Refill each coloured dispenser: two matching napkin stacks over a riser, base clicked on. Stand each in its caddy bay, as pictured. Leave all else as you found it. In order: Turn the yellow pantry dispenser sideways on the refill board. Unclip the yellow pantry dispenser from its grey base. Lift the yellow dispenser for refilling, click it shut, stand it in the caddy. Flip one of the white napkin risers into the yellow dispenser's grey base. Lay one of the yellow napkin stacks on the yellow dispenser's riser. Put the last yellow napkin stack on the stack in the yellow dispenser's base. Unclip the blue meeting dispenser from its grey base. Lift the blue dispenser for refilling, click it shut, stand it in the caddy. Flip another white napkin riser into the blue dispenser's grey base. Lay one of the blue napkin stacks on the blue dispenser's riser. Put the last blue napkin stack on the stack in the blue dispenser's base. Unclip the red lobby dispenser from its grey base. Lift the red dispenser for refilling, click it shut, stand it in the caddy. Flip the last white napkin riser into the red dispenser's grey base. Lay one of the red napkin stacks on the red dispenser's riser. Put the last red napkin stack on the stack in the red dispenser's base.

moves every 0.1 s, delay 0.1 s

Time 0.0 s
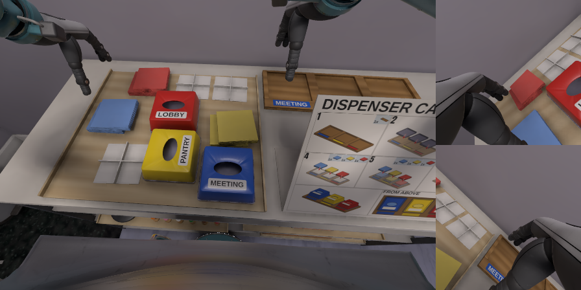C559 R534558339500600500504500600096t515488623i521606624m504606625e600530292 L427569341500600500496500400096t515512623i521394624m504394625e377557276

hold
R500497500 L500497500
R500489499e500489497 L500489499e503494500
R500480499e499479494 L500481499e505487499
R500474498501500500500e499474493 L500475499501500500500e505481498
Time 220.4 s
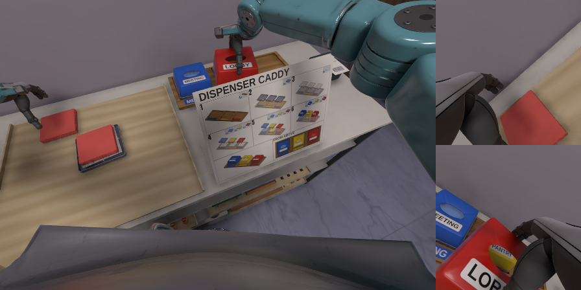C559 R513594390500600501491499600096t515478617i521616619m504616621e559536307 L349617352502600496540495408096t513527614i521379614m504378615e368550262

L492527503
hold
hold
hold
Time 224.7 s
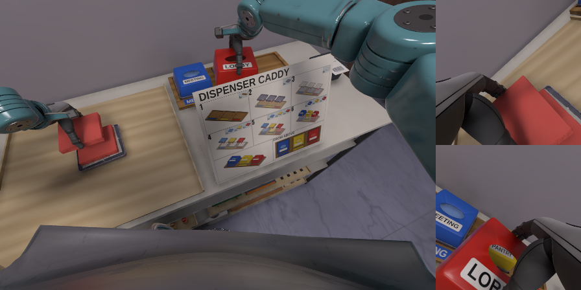C559 R513594390500600501491499600096t515478617i521616619m504616621e558536307 L393616331501600497543497410096t514518619i522391623m504393625e364545252

L501500500
hold
Lt500496501
L499508500501500500500
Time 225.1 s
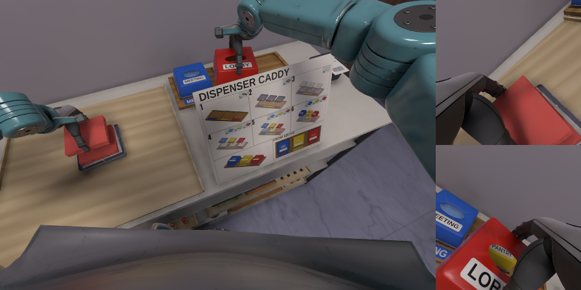C559 R513594390500600501491499600096t515478617i521616619m504616621e559536307 L394617330501600497543497410096t514518619i522391623m504393625e364545252

L499521500503501499500
L499527500504501499500
L500522499
L500513500
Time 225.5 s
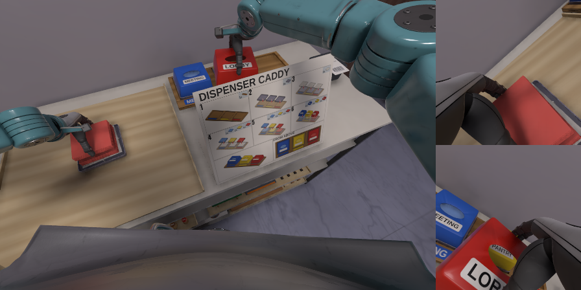C559 R513594390500600501491499600096t515478617i521616619m504616621e559536307 L394625330502600501542500409096t514518619i522391623m504393625e364547252

L500505500501500500500t501495501i499507502
hold
hold
hold
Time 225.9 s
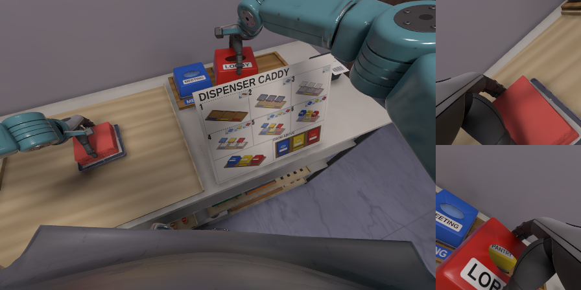C559 R513594390500600501491499600096t515478617i521616619m504616621e559536307 L394627331502600502542500409096t515518619i521392623m504393625e364549252

Lt500496501i499505502
Lt500499501i500502501m500501500
Lt500501500i500500499m500499500
Lt500501499i500500499m500499499
Rt498506502m501494501 Lt499501499i500499499m500498499
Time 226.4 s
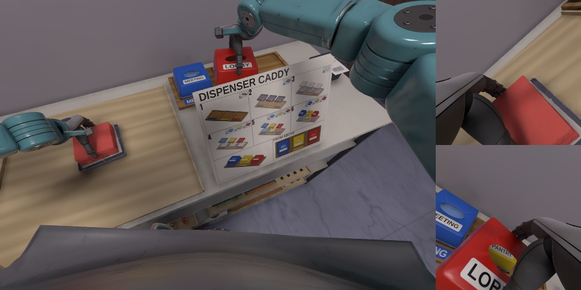C559 R513594390500600501491499600096t515478617i521616619m504616621e559536307 L393627330502600502542500409096t515520618i521391622m504392625e364549252

Lt500502499i500497499m500497499
Lt505506497i500492495m500493495
Lt502511493i500489492m500488491
Lt499508495
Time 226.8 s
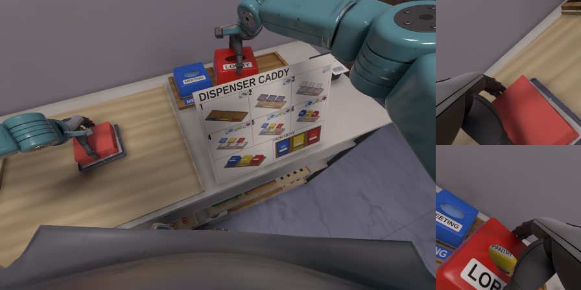C559 R513594390500600501491499600096t515478617i521616619m505616621e559536307 L393627330502600502542501409096t518527615i521383617m504384619e364549252

Lt497502498i500495497
Lt498498501
Lm500499500
Rt500505502
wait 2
L500480500
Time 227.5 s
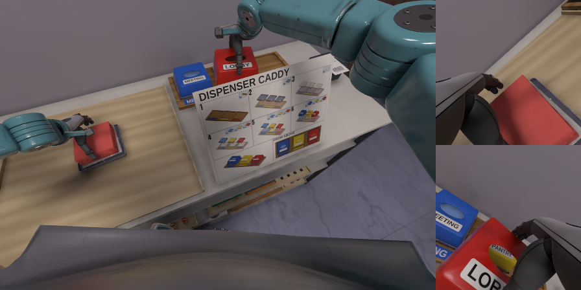C559 R513594390500600501491499600096t515478617i521616619m505616621e559536307 L394627330502600502542501409096t515528614i521378614m504378615e364549252

L501462501500501500500
L506460504500506500500
L512471507500512500500
L516485510500517501500
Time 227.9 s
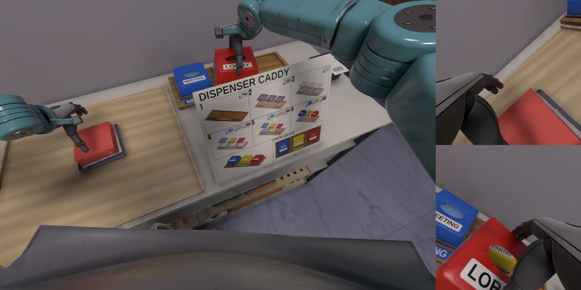C559 R513594390500600501491499600096t515478617i521616619m505615621e558536307 L396612332502600502534501406096t515528614i521378614m504378615e363543250

L517495511500519501500
L518499511500519500500
L519500511500519500500e503504510
L519500512500520500500
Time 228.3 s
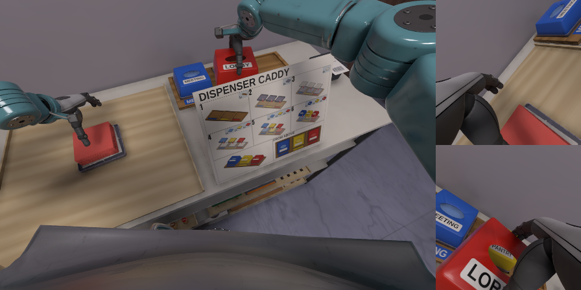C559 R513594390500600501491499600096t515478617i521616619m505615621e558536307 L404611337502600501507501400096t515528614i521378614m504378615e364545253

L519500512500520500500
L519501511500519501500
L519499512500519501500
L519500511500519500500
